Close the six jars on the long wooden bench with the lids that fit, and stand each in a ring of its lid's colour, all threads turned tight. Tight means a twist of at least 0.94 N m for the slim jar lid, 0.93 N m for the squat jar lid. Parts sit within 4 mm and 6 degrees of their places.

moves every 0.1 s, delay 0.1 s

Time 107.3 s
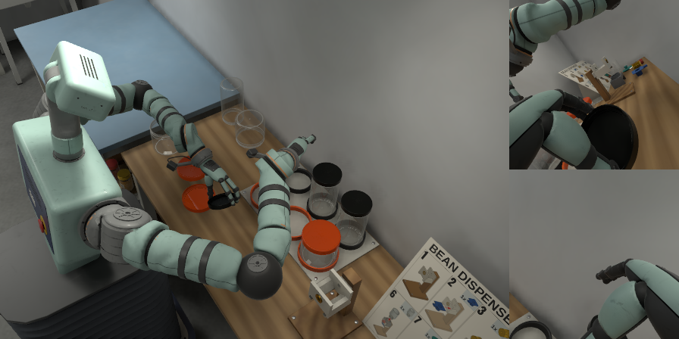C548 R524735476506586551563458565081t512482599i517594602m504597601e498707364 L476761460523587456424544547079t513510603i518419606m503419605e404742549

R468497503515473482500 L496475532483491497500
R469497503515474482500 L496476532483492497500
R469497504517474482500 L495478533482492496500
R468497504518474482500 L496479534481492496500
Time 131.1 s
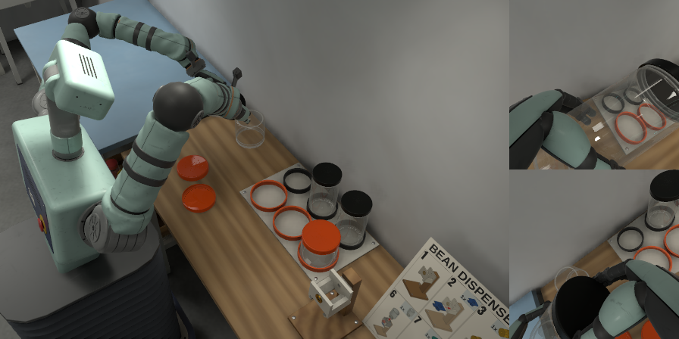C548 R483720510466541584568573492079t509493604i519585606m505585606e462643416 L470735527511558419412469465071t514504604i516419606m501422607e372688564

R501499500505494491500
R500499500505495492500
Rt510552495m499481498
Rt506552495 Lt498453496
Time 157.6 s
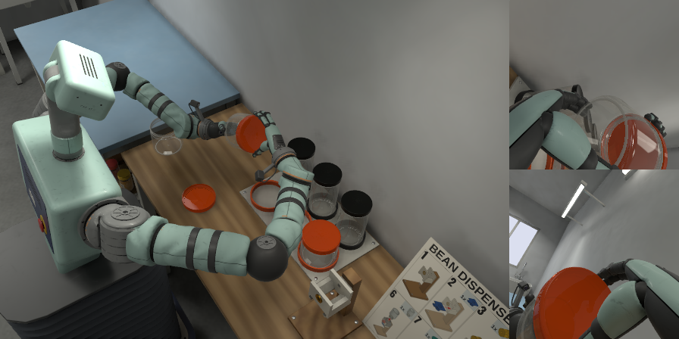C548 R499726488446548569516426565081t513478598i518590602m503589606e502708376 L487738502547449428412465468081t514513602i518407601m504408604e387734561

R500501499475526536500
R499502500475526536500
R498502500475526536500
R498501500475526536500
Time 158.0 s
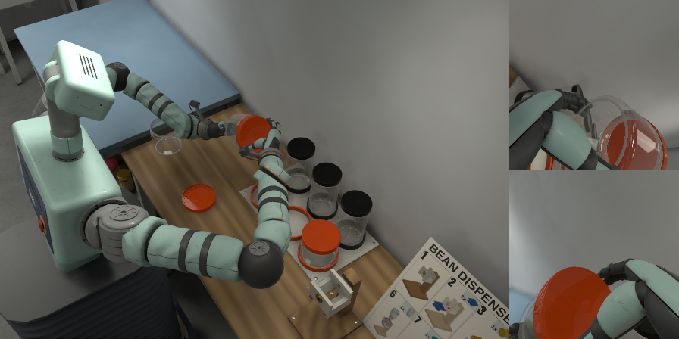C548 R499728487447545572572478566081t513478598i518590602m503589606e500701369 L487738502547449428412465468081t514513602i518407601m504408604e387734561

R497501500474526536500
R496501500474525536500
R496499501477523533500
R496499501479520529500
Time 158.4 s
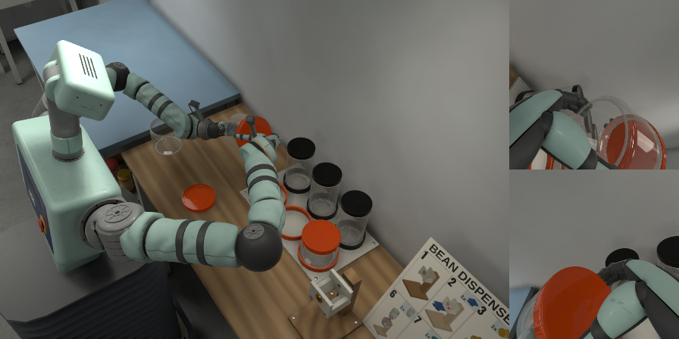C548 R499729487450545574585543530081t513478598i518591602m503589606e499691372 L487738502547449428412465468081t513513602i518407601m504408604e387734561

R496498501484515522500
R497498502489511515500
R498498502494506508500
Li501532504m504522501
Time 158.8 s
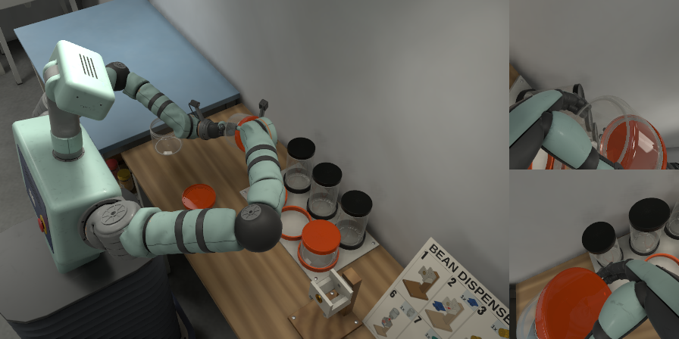C548 R498729487452546575572570503081t506479598i520590602m505590606e498685379 L487738502547449428412464469081t519514602i516407601m502409604e386734561

Rt509529508m498472500 Lt490467502m505522501
hold
R498499502498502502500t511529508i496475503 Lt488467502
R498499502494506508500
R498499501491509513500t512529508i495475503m497473499e499490514
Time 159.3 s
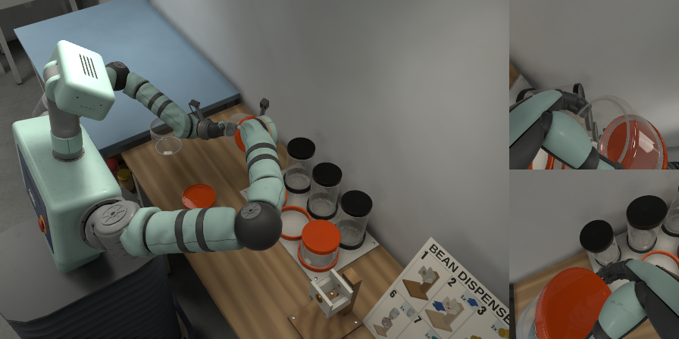C548 R498729486453546575570572500081t507478598i520590602m506590606e498684379 L487738502546449428412463469081t519514602i517407601m502409604e386733561

R498499502493507510500t513530507 Lt487466502
Rt514530507
Rt515530507 L500496499
Lt484465502i503532504m506521501
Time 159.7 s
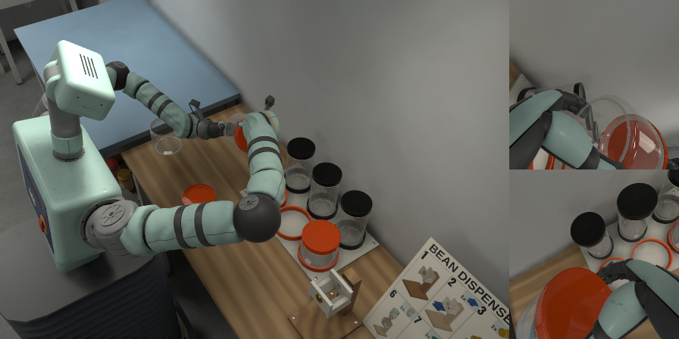C548 R498729486453547575562578491081t507479598i520590602m505590606e498682382 L487738502546449428412462470081t520514602i516408601m502409605e386733562

R499499501t516531507i495474503
R499499501497503503500
R499500501497503504500 Lt483465502
R499500502497503504500t516531507i494474503m496473499
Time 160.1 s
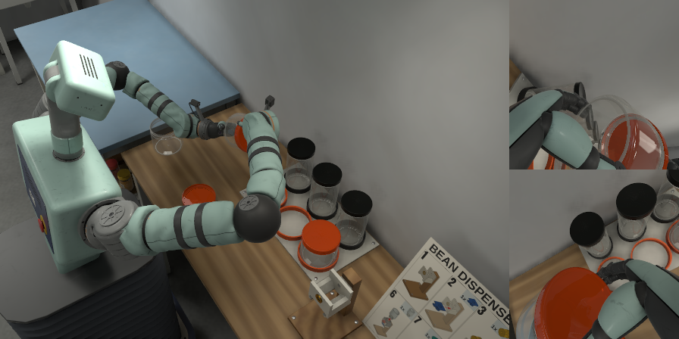C548 R498729486453547575562578490081t509479598i520590602m505590606e498682382 L487738502546449428412462470081t520514602i517408601m502409605e386733562

Lt482464501
hold
hold
R500498501502498497500
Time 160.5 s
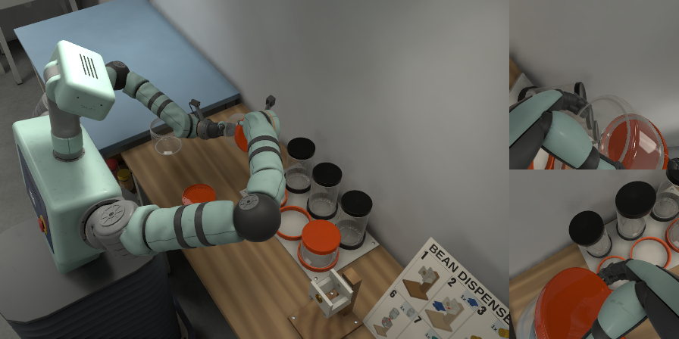C548 R498729486453547575561579489081t510478598i518590602m504589606e498682382 L487738502547449428412462471081t520514602i517408601m502409605e386733562

R501497500506495491500t516532506 Lt481464501i503531504m506521501
R501497500507494489500
R501498501507493490500t512531506m500475500 Lt482464501
R500498501504496495500
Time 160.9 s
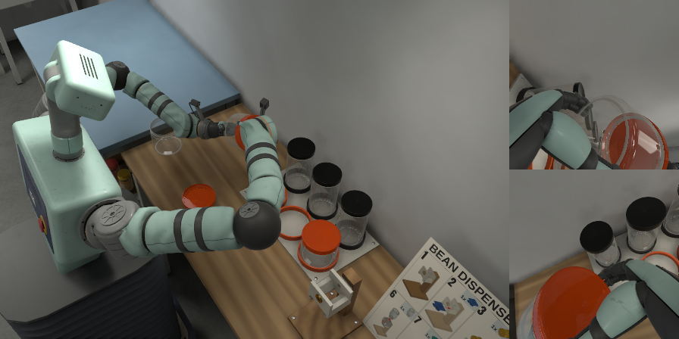C548 R498728486452546575573569504081t519479599i515591602m501588606e498683379 L487738502546449428412463470081t514514602i520407601m505408605e386733562

Rt505530506
Rt503529506
Rt501529506i499474504m501475500
R500497501497502501500t501529506 L500497498501499497500t490465501
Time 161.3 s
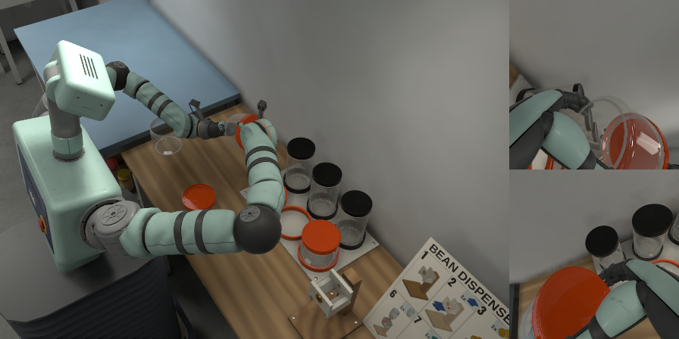C548 R499728486452546575575566508081t519479599i515591602m501588606e498685377 L487738502547449428412463469081t509514602i521408601m506408605e387733562

R504488500492503498500t500529506i500474503 L507493495495500494500
R508477498485505494500 L514488491487502490500t492466502i498530504m501523501
R511467499478506490500t501529506m501474499 L520483487481503487500
R513460500474507488500 L525479484476504485500t495467502i497531504
